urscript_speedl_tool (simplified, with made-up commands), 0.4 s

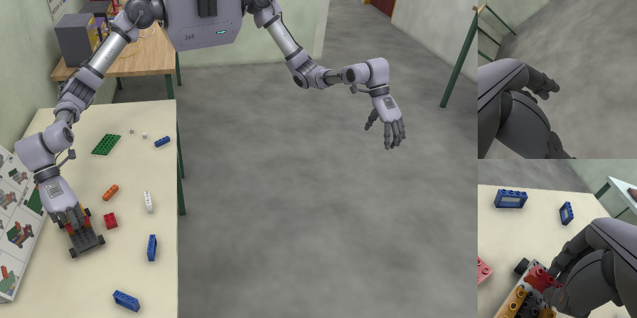R -452 760 678, 3 100 -3, 63 -4 -77, 9, tips 15 33 124, 21 58 125, 5 57 126, -12 42 56, -28 40 51. L 474 712 1016, 0 100 0, -40 0 92, 96, tips 15 12 123, 26 -105 124, 5 -106 125, -16 -106 122, -40 -102 103. Base. Camera 846, 0 62 78, 100 0 0

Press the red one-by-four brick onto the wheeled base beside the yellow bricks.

right: speedl(in_tool([0.002, -0.002, 0.022, -0.04, -0.02, -0.03]), a=5)
right: rq_move(255)
right: set_thumb([0.000, 0.000, 0.000])
right: set_index([0.000, 0.000, 0.000])
right: set_middle([0.000, 0.000, 0.000])
right: set_ring([0.000, 0.000, 0.000])
right: set_little([0.000, 0.000, 0.000])
left: speedl(in_tool([0.000, 0.000, 0.000, 0.00, 0.00, 0.00]), a=5)
left: rq_move(0)
left: set_thumb([0.000, 0.000, 0.000])
left: set_index([0.000, 0.000, 0.000])
left: set_middle([0.000, 0.000, 0.000])
left: set_ring([0.000, 0.000, 0.000])
left: set_little([0.000, 0.000, 0.000])
set_base([0.000, 0.000, 0.000])
